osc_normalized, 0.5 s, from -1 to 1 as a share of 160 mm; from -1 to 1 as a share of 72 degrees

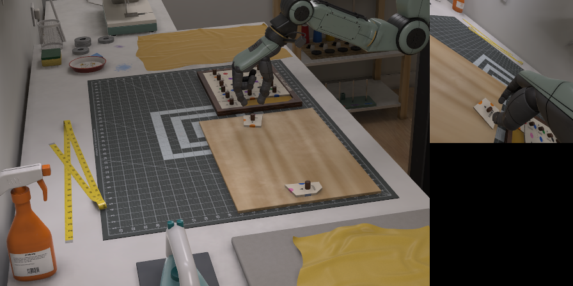R 543 -227 72, -1 0 -100, 81 -59 0, 12, tips 19 34 149, 21 78 150, 8 53 89, -14 48 79. Base. Camera 1790 1010 795, -60 -67 -44, -73 68 -5

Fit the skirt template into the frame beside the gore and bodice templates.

[0.037, 0.037, -0.071, 0.000, 0.001, 0.072, 0.79, 0.000, 0.000, 0.000, 0.000, 0.000, 0.000, 0.000, 0.000, 0.000, 0.000, 0.000, 0.000, 0.000, 0.000, 0.000]
